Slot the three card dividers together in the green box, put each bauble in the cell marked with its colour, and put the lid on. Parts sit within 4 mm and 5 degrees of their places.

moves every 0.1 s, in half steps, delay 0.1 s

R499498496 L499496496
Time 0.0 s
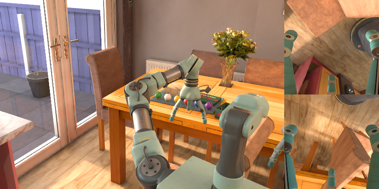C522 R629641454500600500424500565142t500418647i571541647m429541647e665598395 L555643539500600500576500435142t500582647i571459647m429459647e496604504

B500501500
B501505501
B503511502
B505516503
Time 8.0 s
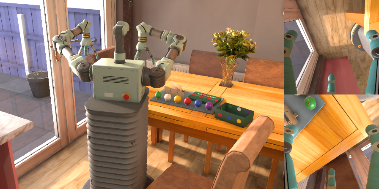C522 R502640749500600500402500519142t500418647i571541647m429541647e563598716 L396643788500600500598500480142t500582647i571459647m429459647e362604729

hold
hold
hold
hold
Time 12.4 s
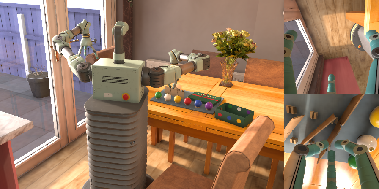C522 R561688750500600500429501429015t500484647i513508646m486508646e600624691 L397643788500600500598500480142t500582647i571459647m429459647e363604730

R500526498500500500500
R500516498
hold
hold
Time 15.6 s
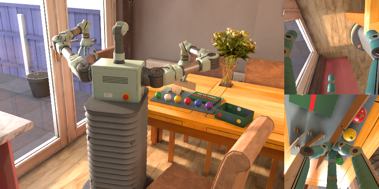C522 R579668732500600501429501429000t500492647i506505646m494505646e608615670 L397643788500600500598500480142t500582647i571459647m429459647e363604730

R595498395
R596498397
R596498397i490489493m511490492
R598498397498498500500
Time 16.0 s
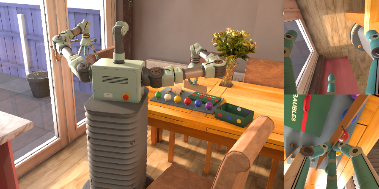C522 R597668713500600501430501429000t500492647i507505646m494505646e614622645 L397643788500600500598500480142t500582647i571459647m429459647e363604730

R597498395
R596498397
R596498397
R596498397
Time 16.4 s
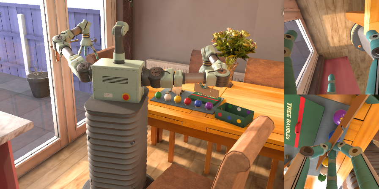C522 R613668697500600501431500428000t500492647i507505647m494505646e614631629 L397643788500600500598500480142t500582647i571459647m429459647e363604730

R595498395
R595498395e486524431
R595498395e484508432
R597500395498498498500e483492434
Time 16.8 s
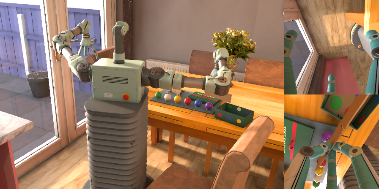C522 R629668680499600501431500428000t500492647i507505647m494505646e612636617 L397643788500600500598500480142t500582647i571459647m429459647e363604730

R596508397e482482438 Le505500503
R591518402e483478444
R575524418e487482456
R557524438e489486467
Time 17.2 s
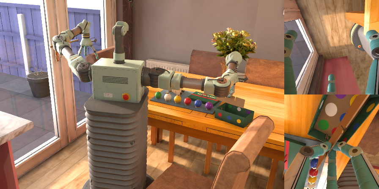C522 R644671665499600500431499428000t500492647i507505647m494505646e609634608 L397643788500600500598500480142t500582647i571459647m429459647e363604730

R533518463e495492483
R515508481e496496491
Re500498498
hold
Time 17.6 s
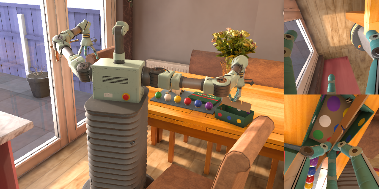C522 R648674660500600500431500428000t500492647i507505647m494505646e608633606 L397643788500600500598500480142t500582647i571459647m429459647e363604730

Rt501514493i491489493
hold
hold
hold
hold
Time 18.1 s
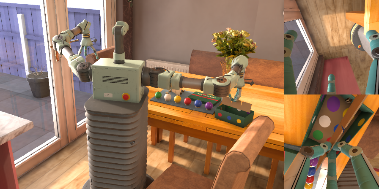C522 R648674660500600500431500428000t500492647i507505647m494505646e608633605 L397643788500600500598500480142t500582647i571459647m429459647e363604730

hold
R494502501503502495500
R493508505507502493500
R493516504507502493500t501514492i491490493m510490492
R494522501
R496532501
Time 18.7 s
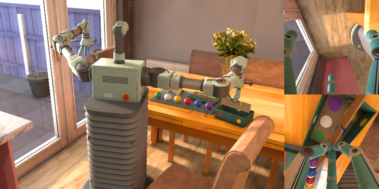C522 R647676661503600502430504428000t500492647i507505647m494505646e607635603 L397643788500600500598500480142t500582647i571459647m429459647e363604730

R498542500
R498550500
R498556498
R498556498
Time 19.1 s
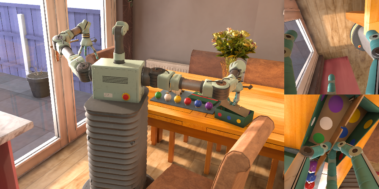C522 R647683661503600503430504428000t500492647i507505647m494505645e606637602 L397643788500600500598500480142t500582647i571459647m429459647e363604730

R498554498t501514492m508491494
R497554496t500512494i487492491m510492494
R499558496
Re498520498
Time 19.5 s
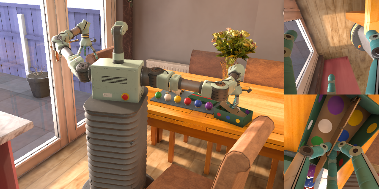C522 R647688662505600504430506428000t500492646i507505646m496505644e606638602 L396643788501600500598499480142t500582647i571459647m429459647e363604730

R501536494
hold
hold
hold
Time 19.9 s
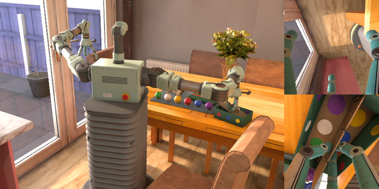C522 R647690662505600504430506428000t500492646i506505646m496505644e606640602 L397643788500600500598500480142t500582647i571459647m429459647e363604730

hold
R501514496
R501504496498500500500
R502496498
R500488498500500498500
R500484498497500495500m510491493
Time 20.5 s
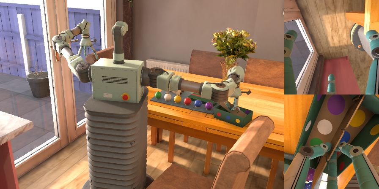C522 R647689662505600503430506428000t500492647i506506646m495506645e606639602 L397643788500600500598500480142t500582647i571459647m429459647e363604730

R498480498492500489500
R498476498487498486500
R498476500485498485500
R498478500485498485500
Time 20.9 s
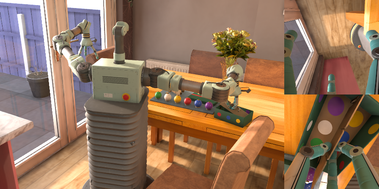C522 R647687662510599499431506428000t500492647i507506646m495506645e606637602 L397643788500600500598500480142t500582647i571459647m429459647e363604730

R498478498487500484500
R498478498487500484500
R498480498487500486500
hold
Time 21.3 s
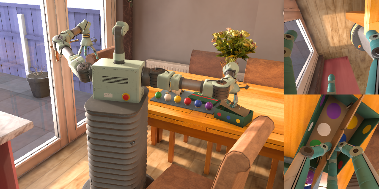C522 R648684661518598491432506427000t500492647i507506646m495506645e607635604 L397643788500600500598500480142t500582647i571459647m429459647e363604730

R498492498495500495500
hold
hold
hold
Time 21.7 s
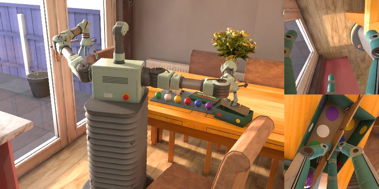C522 R648683661522597488432506427000t500492647i507506646m495506645e607634604 L397643788500600500598500480142t500582647i571459647m429459647e363604730

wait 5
R499496496500500498500
R499496494499500494500e502490498
R499496494496500493500e502488498
R497498496496500493500e500488502
R498502498496500493500e501492506
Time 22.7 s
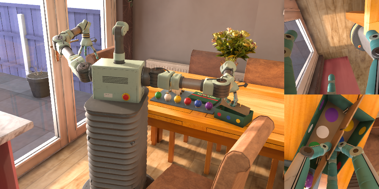C522 R648683661524596487432507427000t500492647i507506646m495506645e607633604 L397643788500600500598500480142t500582647i571459647m429459647e363604730

R496504501494500491500
R496508503494500491500
R495512503492500491500
R494518501
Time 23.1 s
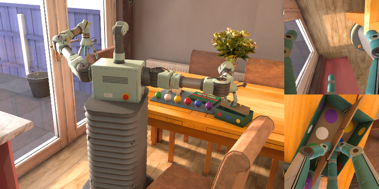C522 R648684661528594484432508427000t500492647i507506646m495506645e607632604 L397643788500600500598500480142t500582647i571459647m429459647e363604730

R494522501495500495500
R496528499
R498536498
R498544498
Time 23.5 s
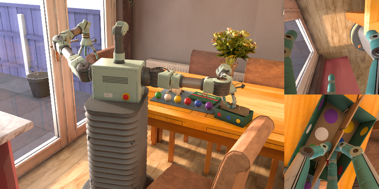C522 R647688661531593481433507426000t500492647i507506646m495506645e608633605 L397643788500600500598500480142t500582647i571459647m429459647e363604730

R498548498
R498544498
R498536498
hold
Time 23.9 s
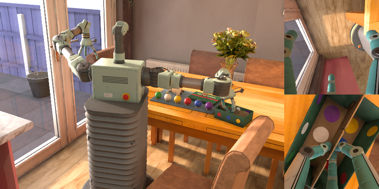C522 R647696661531593481433507426000t500492647i507506646m495506645e608634606 L397643788500600500598500480142t500582647i571459647m429459647e363604730

hold
hold
R498498498
hold
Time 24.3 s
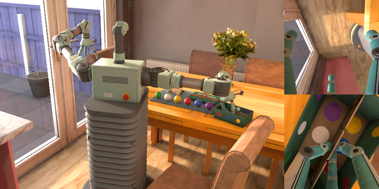C522 R647698661531593481433508426000t500492647i507506646m495506645e608634606 L397643788500600500598500480142t500582647i571459647m429459647e363604730

hold
Rt500506497i493495496m505495497
Rt500501500i499500500m501500500
Rt500498500i501501500m499501500
Rt500497500i502501500m497501500
Rt500496499i503501499m496501499
Rt500495499i503501499m495501500
Ri503501500m495501501
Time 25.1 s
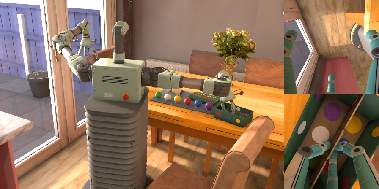C522 R647698661531593481433508426007t500488647i509507646m492507645e608634606 L397643788500600500598500480142t500582647i571459647m429459647e363604730

Ri503500500
R500484498m497500501
R500458498
R496424503e503494504
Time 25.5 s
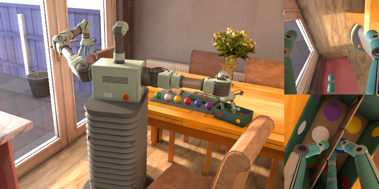C522 R647697661531593481433508426013t500485646i512507646m488508646e608633605 L397643788500600500598500480142t500582647i571459647m429459647e363604730

R490392510e504478509 Le505502505
R473390530502504502500t500496500i504502500m496502500e509466527 Le505502505
R449412559503508504500e518468551
R425444586505510507500
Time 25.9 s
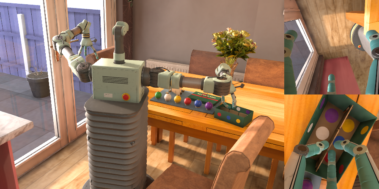C522 R645682664531593482432508427017t500483646i514508646m486508646e609629608 L397643788500600500598500480142t500582647i571459647m429459647e363604730

R412472603508512509500
R408488610508514511500
R406494612508514511500
R406496612508514511500
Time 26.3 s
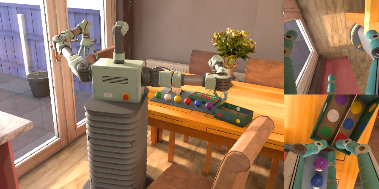C522 R632677680525595483427507432022t500481646i516509646m484510646e613630622 L397643788500600500598500480142t500582647i571459647m429459647e363604730

R406496610508514509500
R406496610510514508500
R404496613510512510500e503512620 Le505500503
R404496613510512510500e499504618
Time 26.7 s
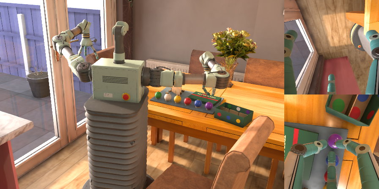C522 R617677699519597486421507438022t500481646i516509646m484510646e615633640 L397643788500600500598500480142t500582647i571459647m429459647e363604730

R406496612508512511500e491492620 Le505500503
R406496610508514509500e483486620
R406496612510514508500e479490618
R406496612510514508500
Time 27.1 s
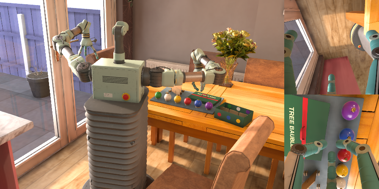C522 R602677717513599489417505444022t500481646i516509646m484510646e613632659 L397643788500600500598500480142t500582647i571459647m429459647e363604730

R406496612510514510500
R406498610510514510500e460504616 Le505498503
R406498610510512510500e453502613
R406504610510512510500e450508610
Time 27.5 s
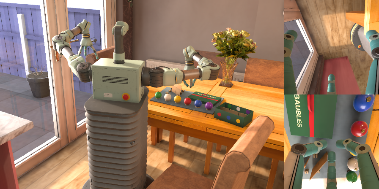C522 R586677736507600494413503451022t500481646i516509646m484510646e607632678 L397643788500600500598500480142t500582647i571459647m429459647e363604730

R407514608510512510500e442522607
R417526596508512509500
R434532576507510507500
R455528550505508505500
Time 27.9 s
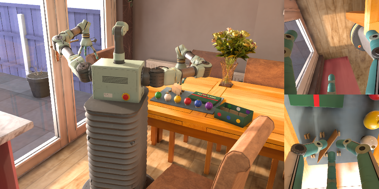C522 R572680753502600498410501457022t500481646i516509646m484510646e599635693 L397643788500600500598500480142t500582647i571459647m429459647e363604730

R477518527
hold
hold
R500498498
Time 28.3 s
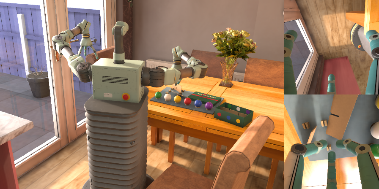C522 R568683758500600499408500460022t500481646i516509646m484510646e597638696 L397643788500600500598500480142t500582647i571459647m429459647e363604730

hold
R500498500
R504498518502498500500
R510498541502496500500
R516498570502492500500
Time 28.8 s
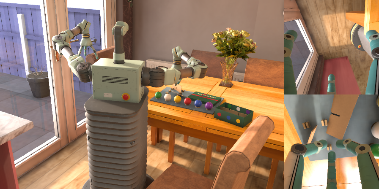C522 R568683760500600500409500459022t500481646i516509646m484510646e596637697 L397643788500600500598500480142t500582647i571459647m429459647e363604730

R520498590500490500500
R518498588500490500500
R514498571
R511498543502496500500
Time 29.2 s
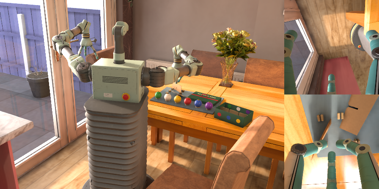C522 R571684774500600499411499455022t500481646i516509646m484510646e587635707 L397643788500600500598500480142t500582647i571459647m429459647e363604730

hold
hold
hold
hold
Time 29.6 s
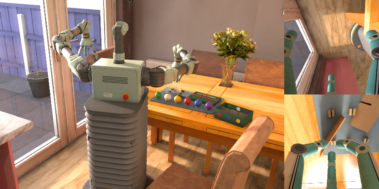C522 R572683778500600500411500454022t500481646i516509646m484510646e585634708 L397643788500600500598500480142t500582647i571459647m429459647e363604730

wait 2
R500512498
R499526496500498498500
R499536496
R499538496
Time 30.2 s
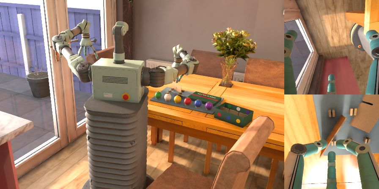C522 R572686778500600500411500453022t500481646i516509646m484510646e585636708 L397643788500600500598500480142t500582647i571459647m429459647e363604730

R500532498500500500500
R500526498
hold
hold
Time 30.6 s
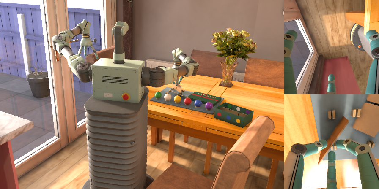C522 R572692778500600500412500453022t500481646i516509646m484510646e585639708 L397643788500600500598500480142t500582647i571459647m429459647e363604730

hold
Rt500504500i497498500m503498500
hold
Rt500504500i497498500m504498500
